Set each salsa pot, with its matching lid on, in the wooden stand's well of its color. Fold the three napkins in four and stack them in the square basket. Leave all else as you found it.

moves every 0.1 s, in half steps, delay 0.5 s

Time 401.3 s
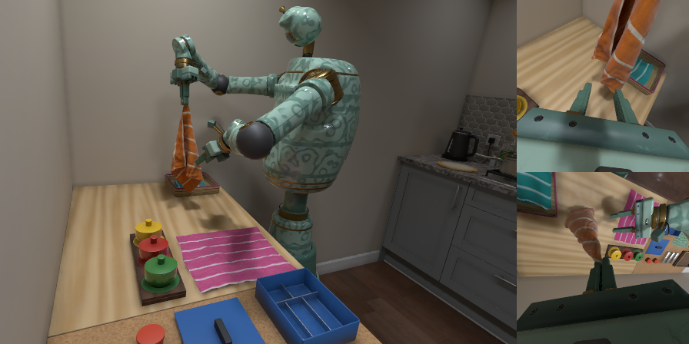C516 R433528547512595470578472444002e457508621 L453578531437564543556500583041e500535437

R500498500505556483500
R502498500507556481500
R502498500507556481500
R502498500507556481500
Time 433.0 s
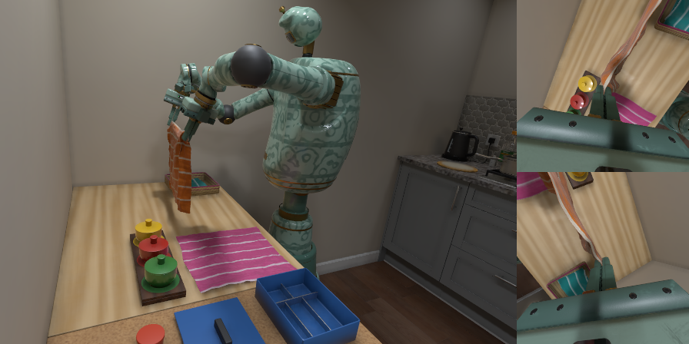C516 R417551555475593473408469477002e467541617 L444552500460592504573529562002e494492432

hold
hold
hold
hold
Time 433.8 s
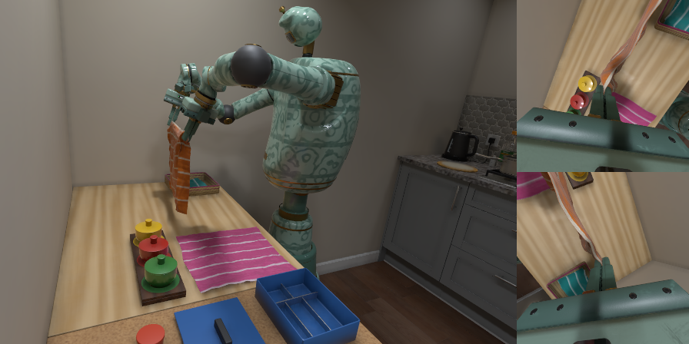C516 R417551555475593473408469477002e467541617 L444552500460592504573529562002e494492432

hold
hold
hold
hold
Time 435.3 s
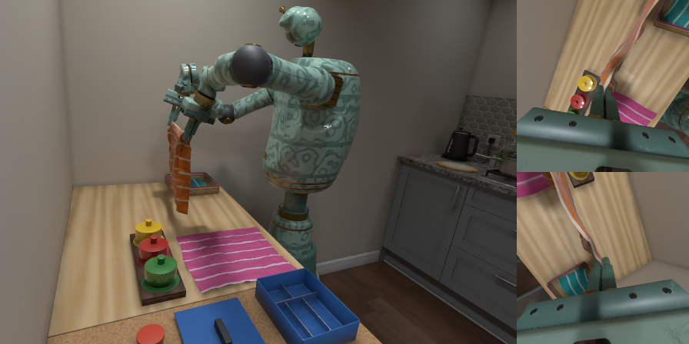C516 R418551555476594474408470475002e467540617 L444552500463593503575528560002e494492433

R505502507511494498500e488476508 L511502498490512488500
R505502505511494498500 L508500499492510488500
R503502505508496499500e493482507 L506500499493508491500
R502500502504496499500 L504500499495506493500
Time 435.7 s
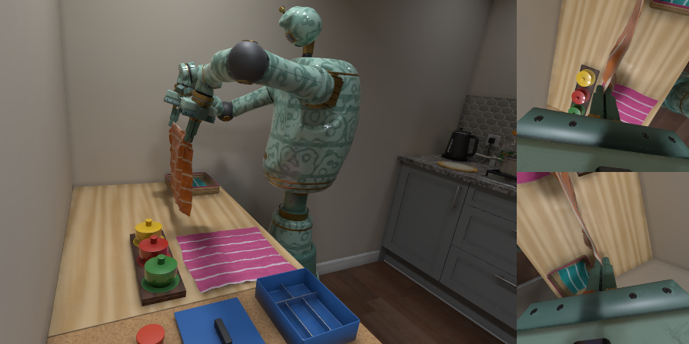C516 R419552557478596482409473469002e465537618 L446553499473596499583524551002e491490435

R502500502
hold
hold
R502498500
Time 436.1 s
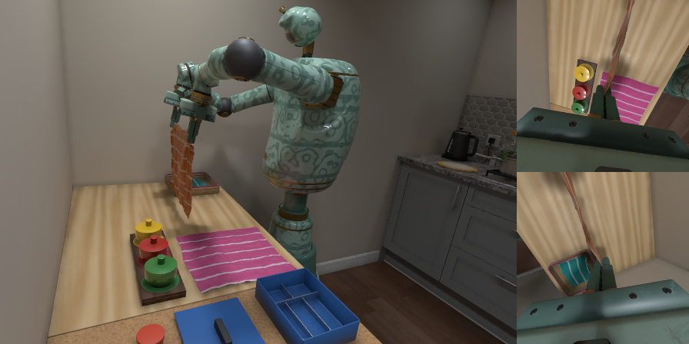C516 R420553558481597489410478462002e463533620 L448553499482598494589519542002e489488438

hold
hold
hold
hold
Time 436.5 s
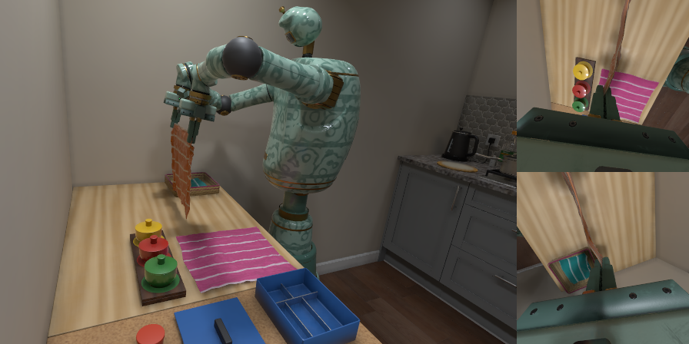C516 R420553559482598490411479460002e462531621 L448553499485599492590517539002e488488439

hold
hold
hold
hold
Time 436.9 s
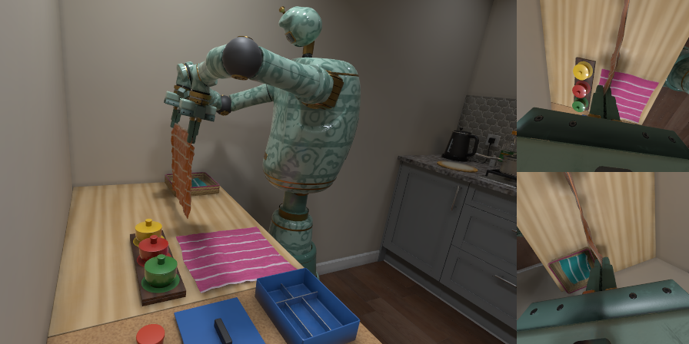C516 R420553559482598490411479461002e462531621 L448553499485599493590517539002e488488439

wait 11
R502508500502500500500 L504508501
R502520500502500498500 L506518501
R504530499503500496500 L508530501500500502500
R508534501505500495500 L510536504
R515532507 L517532507500500500500
R523528510500500498500 L527528511502500498500
R530526513501500496500 L530526513503500496500
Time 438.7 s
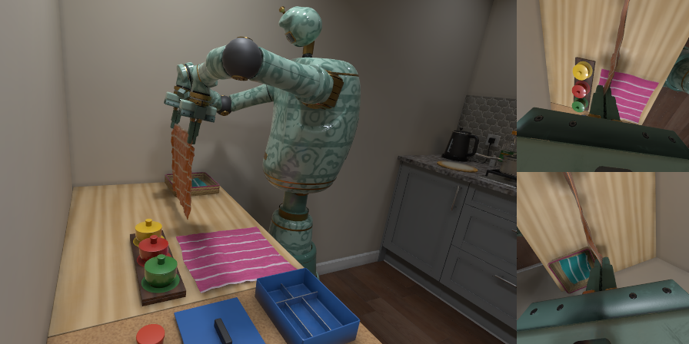C516 R420554559482598491410479461002e462531621 L449554499485599493590517539002e488488439

R530526513 L530526513
R528528513503500496500 L528526515501500496500
R528528513 L528526515
R528526513501500496500 L528526513503500496500
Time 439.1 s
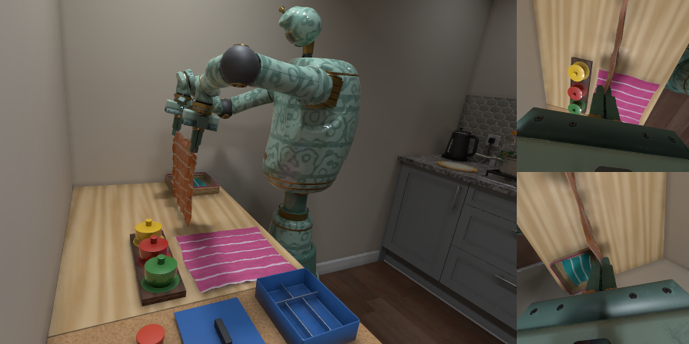C516 R422562559484599493410483460002e464535620 L451562500484598493590517539002e487492439

R528526515501500496500 L528526513
R528526513503500496500 L528526513501500496500
R528526513503500496500 L530526515501502496500
R528526513503500496500 L528526515503502496500
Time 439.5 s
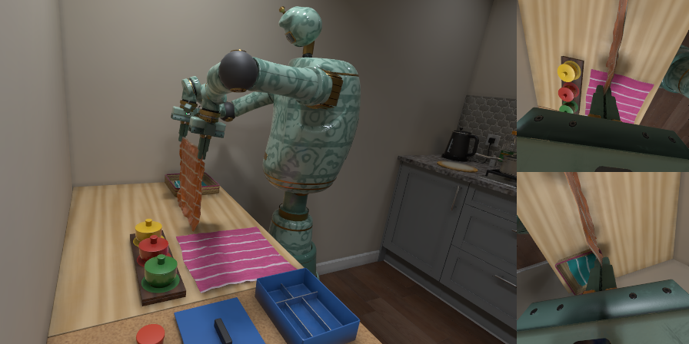C516 R428568562487599494409485460002e467538625 L458568503487599493591515540002e487495440

R528526515503500496500 L528526513503500496500
R528528513501500496500e520522513 L528526513503500496500
R528528513501500496500e520522511 L530526513
R528526515503500496500e520518513 L528526513501500496500
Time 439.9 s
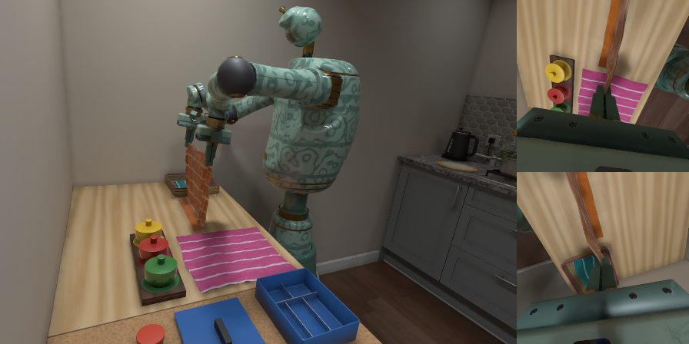C516 R434573565489599495409487460002e470542629 L463573505489599494591512540002e485499441

R528526515503500496500 L528526513503500496500
R528526513503498496500 L528526515503500496500
R528526513503498496500 L528526515
R528526513501500496500 L528526513501500496500
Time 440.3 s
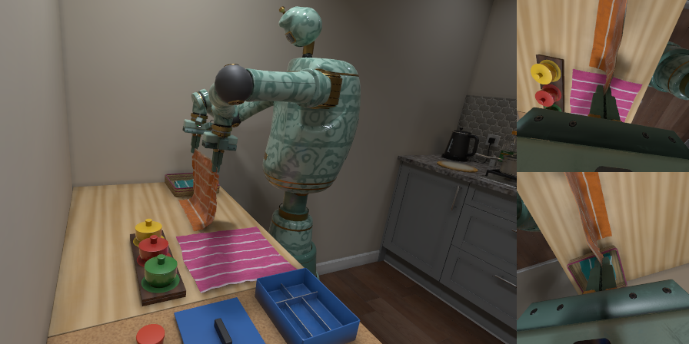C516 R441580568492600496409491460002e474545632 L470580509492600496591509540002e484503443

R528528513501500496500 L530526513503500496500
R528526513503500496500 L528526513503500496500
R528526513503500496500 L528526513503500496500
R526526514503500496500 L528526515
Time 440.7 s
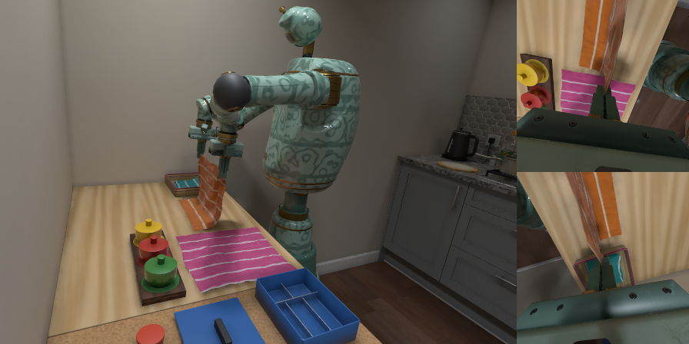C516 R447586571494600498409494460002e478549635 L476586512494600497591506540002e483508445

R528528515501500496500 L528526515503500496500
R528526513501500496500 L526524512
R522522512 L525522510500500498500
R517516509502500498500 L519516507500500498500
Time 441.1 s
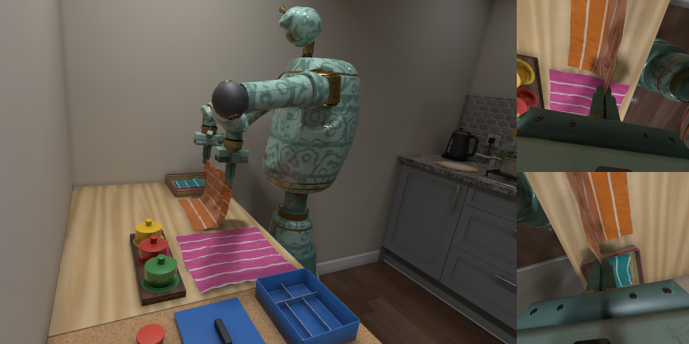C516 R453592574496600499408496460002e483552639 L482592515497600498591504540002e482513447

R512510504e512510502 L511510506
R508504501
L504500501
hold
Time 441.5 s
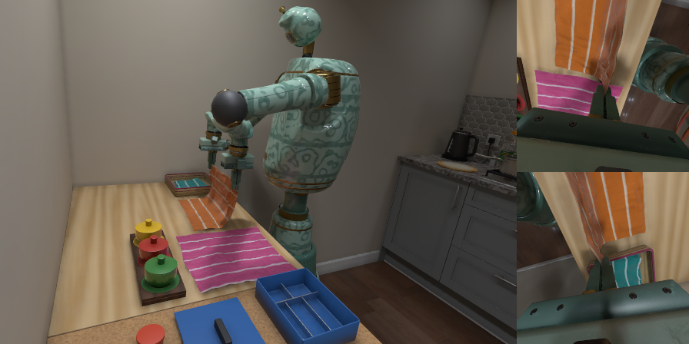C516 R459598576499600500408499460002e487554642 L487597518499600500591501540002e482518450

R500500500 L500500500500500498500
hold
hold
hold
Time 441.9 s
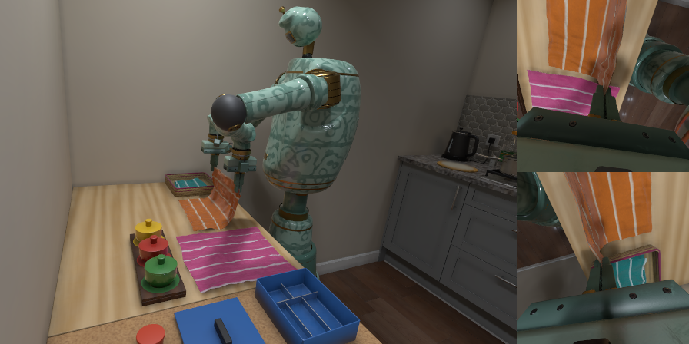C516 R461599577499600501408500460002e490556642 L490600519499600500591501540002e482521451

hold
R494502497500500498500 L494502497
R487506494501498496500 L485506491502500498500
R479508490501498494500 L476508488503498494500
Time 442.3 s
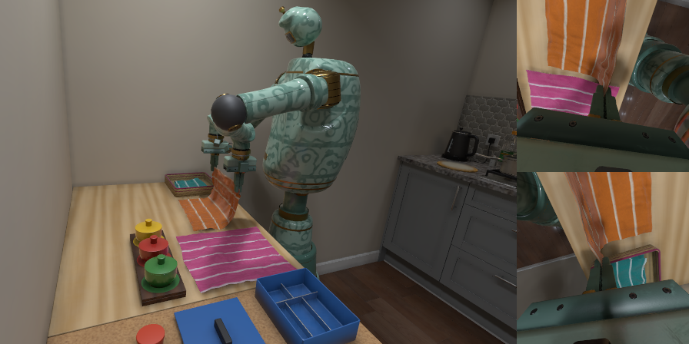C516 R461600577499600501408500460002e490556642 L490600519500600500591500540002e482521451

R476510488503498494500 L470510485503498494500
R474510486503498494500 L468512485503498494500
R472510485503500494500 L470512485503498494500
R474512488503500494500 L470510485503496494500
R474512488503498494500 L470512485503498494500
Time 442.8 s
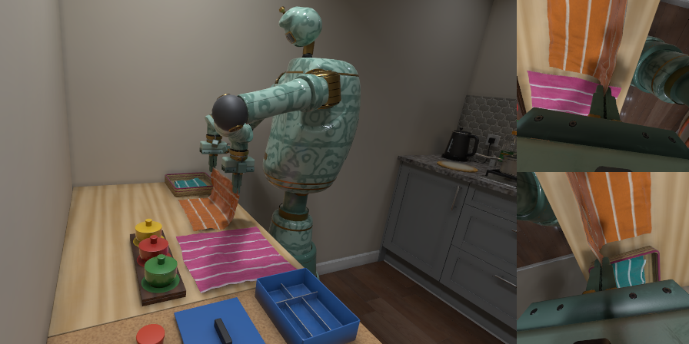C516 R459600577501600501409501459002e489556641 L488600518501600500591499540002e483521450

R476516488501498494500 L474518486503498494500
R480522487501500494500 L476524486503500494500
R480526487503500496500 L478526488503500494500
R480526489503500496500 L478524488503500496500
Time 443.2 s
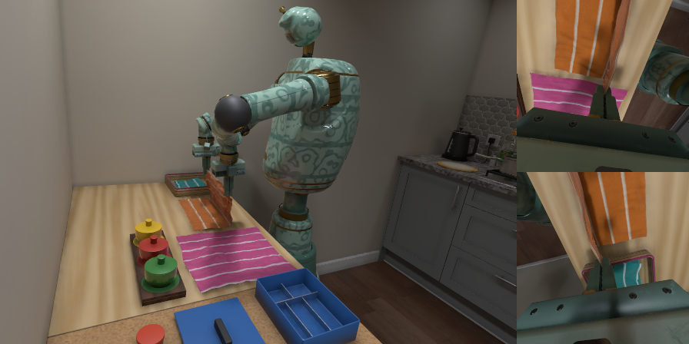C516 R453603573506600503409507459002e485556635 L481603514506600503590494542002e485521447

R480524489503500494500 L478526488503500496500
R480524489503500494500 L476526488503500494500
R480526489503500496500 L476526488503500494500
R478526488503500496500 L478524488503500494500
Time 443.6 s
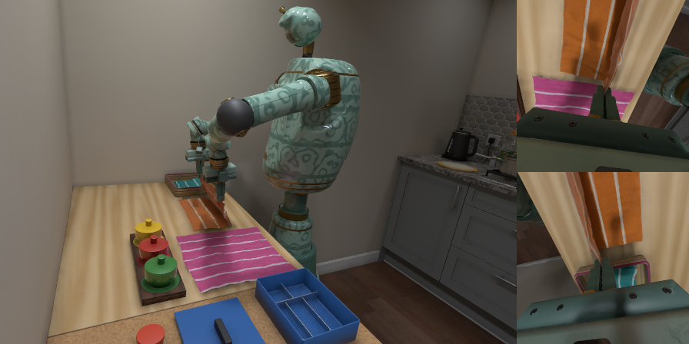C516 R448608571511599505410512458002e482556629 L475608511510599505590488543002e486523445

R480526489503500494500 L480526489503500494500
R482526489503500494500 L482528489503500494500
R483528491503500494500 L483530491505500495500
R483530491503500494500 L483530493505500495500
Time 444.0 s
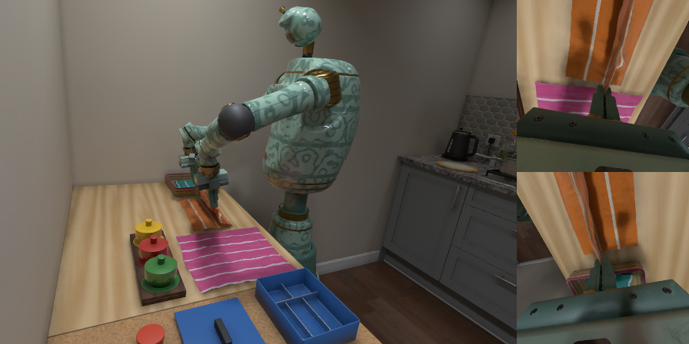C516 R443613568516599507411517459002e480557621 L469613508514599507589484543002e487526446

R483532491503500494500 L483532491503500494500
R483532491503500494500 L483532491503500494500
R487530494503500496500 L485530493503500494500
R491526494503500496500 L489526494503498496500
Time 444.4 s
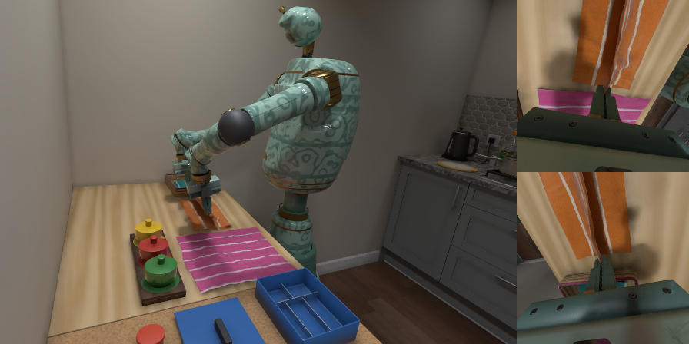C516 R438620566520598509411522459002e478556612 L465619506519598509588479542002e487529448

R494520497 L494520497501500496500
R496512497500500498500 L498514500500500498500
R498506500 L498506500
R500502500 L500502500
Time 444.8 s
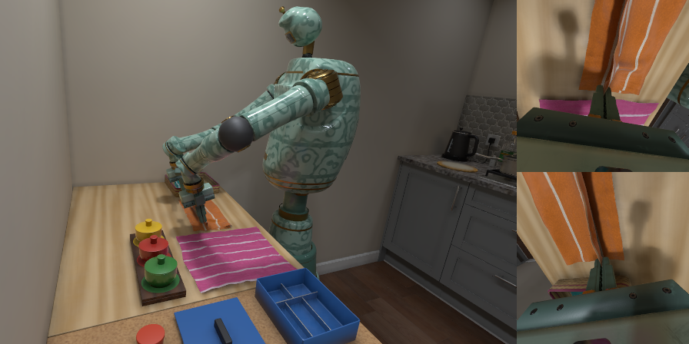C516 R435627564525596512413527460002e476553602 L461627504524596512587474541002e488534451

hold
hold
hold
R506488503500500502500 L506488503
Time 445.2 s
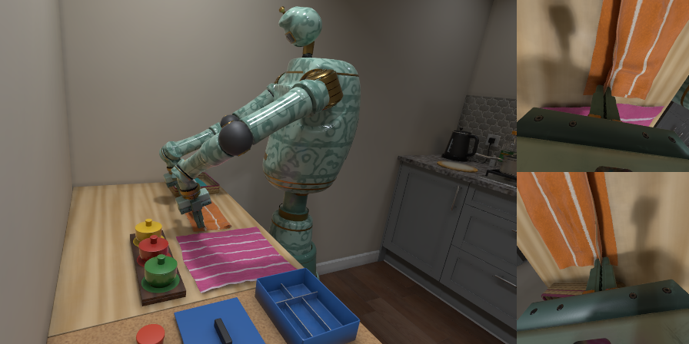C516 R433631563527596512413530460002e474549593 L460631503526596513586471542002e488538454

R511478506499500504500 L511476506498500502500
R519468509497500506500 L517464509497500506500
R522458512497500508500 L523458510497500506500
R524454512497500508500 L525456510497500506500
R524456512497500506500 L525456510495500505500
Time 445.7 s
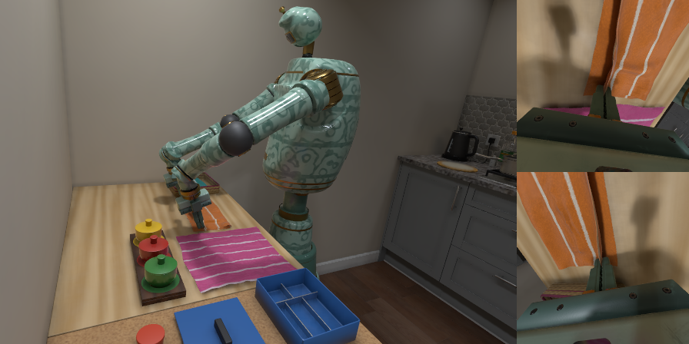C516 R433631563527596512413529460002e474549592 L460631503525596513586472542002e488538454

R524458512497500506500 L526456512495500507500
R528460513497500508500 L528460515497500508500
R532464513497500508500e519510546 L532464515497500506500
R534466516497500506500e519508544 L536466516497500506500
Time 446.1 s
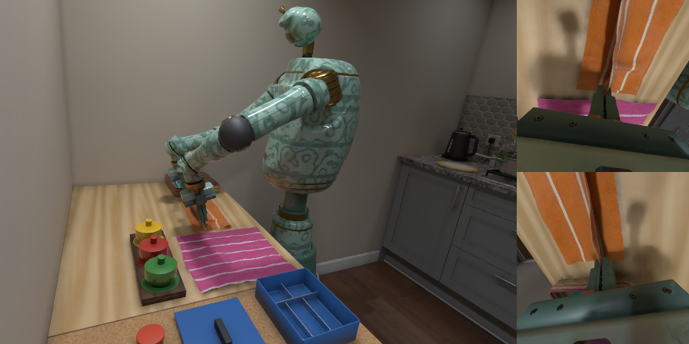C516 R436624565522597511412524459002e477555606 L463624505522597511587475542002e488533450

R534468518497500506500 L536468516497500508500
R536468518497500506500 L536468518495502507500
R536470518497500508500 L537470518495502507500
R536474518495500507500 L539474519497500508500
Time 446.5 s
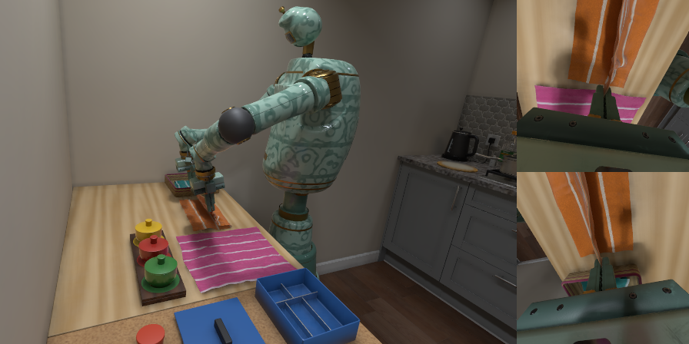C516 R442615567516598508411518459002e480558618 L468615508516598508588482543002e488527446

R541484519495500505500 L541482521497500508500
R543492521497500508500 L543490521495500507500
R541496521497500508500 L541494521495500505500
R536494518497500506500 L537496520497500506500
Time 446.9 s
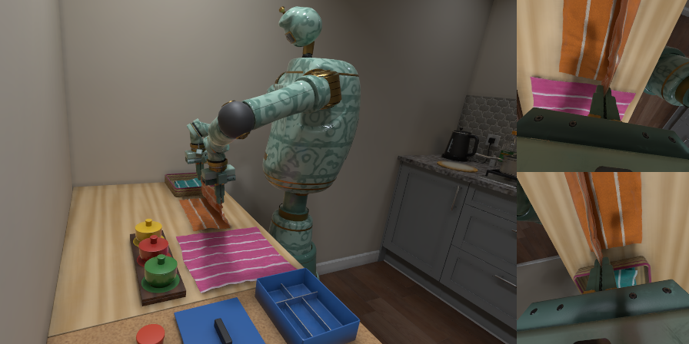C516 R449608571510599506410512458002e484558627 L476608511511599505589488543002e487524445

R528496515497500504500 L530496515497500506500
R519498509499500504500e520504513 L521496510
R510498504500500502500 L509498506500500502500
hold
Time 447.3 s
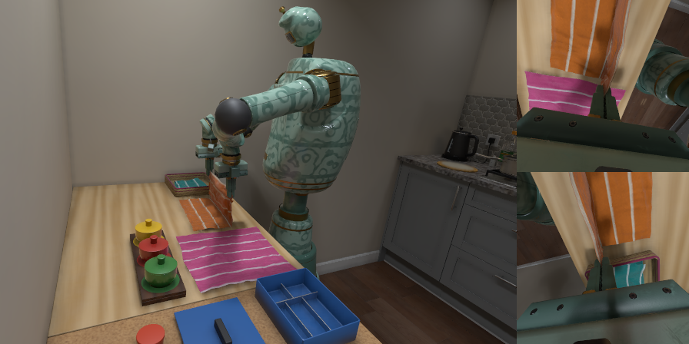C516 R457604575505600503409506458002e489558637 L484604515505600503590494543002e485523448

hold
hold
hold
hold
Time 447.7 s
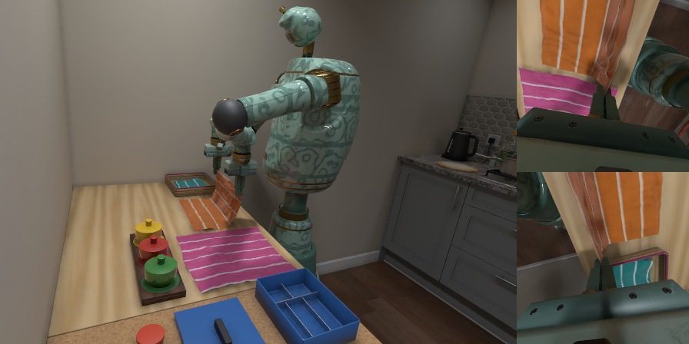C516 R464603578500600501409500458002e494559643 L491603519501600500590499543002e483524452

hold
hold
R492502497 L493502495
R483506491500500498500 L484506489502500498500
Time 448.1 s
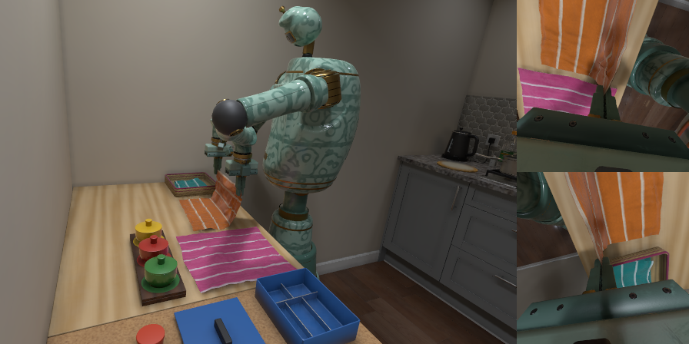C516 R464603578500600501409500458002e494559643 L492603519501600500590499543002e483524452

R474508486503500494500 L474510486503500494500
R468510485503500494500 L468512483503500494500
R466512482503500494500 L464512482503500494500
R466512482501500494500 L466512482503500494500
R468514485503500494500 L466514482503500494500
